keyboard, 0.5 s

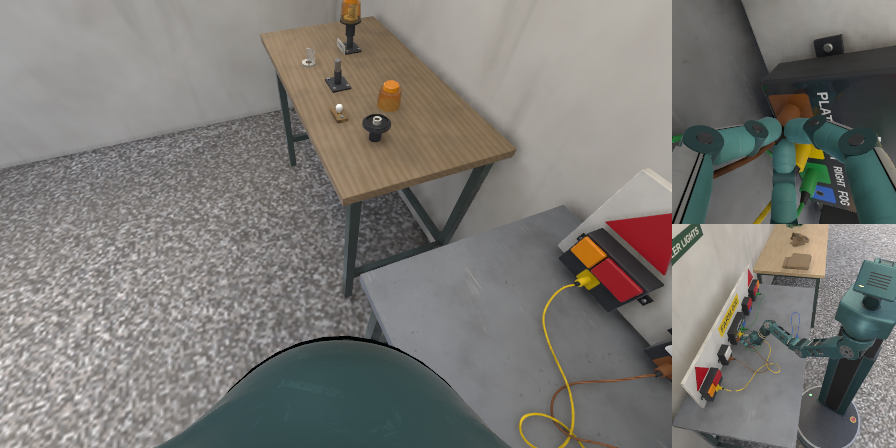R 669 636 -40, 88 43 20, 46 -65 -61, 6, tips 0 -12 151, 8 5 151, -11 7 152. Base. Camera 700, 0 81 58, 100 0 0

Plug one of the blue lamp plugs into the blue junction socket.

> a1 r1 w1 z12 thumb 0 -3 1 index 3 1 1 middle -3 1 1
